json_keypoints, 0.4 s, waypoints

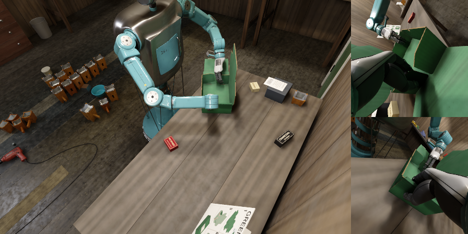R 485 -92 849, -3 7 -100, -44 89 7, 4, tips 16 41 122, 22 58 124, 4 61 123. L 421 154 847, 34 -1 -94, -36 92 -14, 23, tips 15 -24 124, 21 -63 126, 4 -62 125. Base. Camera 876 -799 1804, -43 45 -79, 79 60 -9
{"right": {"points": [488.3, -100.2, 968.7, 490.4, -102.9, 848.1, 479.8, -81.5, 849.8], "thumb": [16.0, 40.7, 122.0], "index": [22.1, 58.4, 124.3], "middle": [4.4, 60.8, 123.3]}, "left": {"points": [380.1, 154.2, 959.8, 412.8, 173.6, 844.0, 428.5, 133.5, 849.8], "thumb": [15.0, -24.1, 124.3], "index": [21.0, -63.4, 125.5], "middle": [4.0, -61.8, 125.1]}, "base": [0.0, 0.0, 0.000]}

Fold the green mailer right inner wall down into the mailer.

{"right": {"points": [488.1, -100.6, 968.8, 489.4, -101.6, 848.4, 480.6, -83.6, 849.8], "thumb": [17.9, 62.4, 111.9], "index": [19.6, 42.1, 117.0], "middle": [4.6, 54.5, 120.4]}, "left": {"points": [377.7, 154.4, 967.8, 409.2, 176.9, 851.5, 427.4, 130.5, 858.3], "thumb": [14.9, -22.3, 124.3], "index": [21.0, -68.9, 125.5], "middle": [4.0, -69.2, 125.6]}}
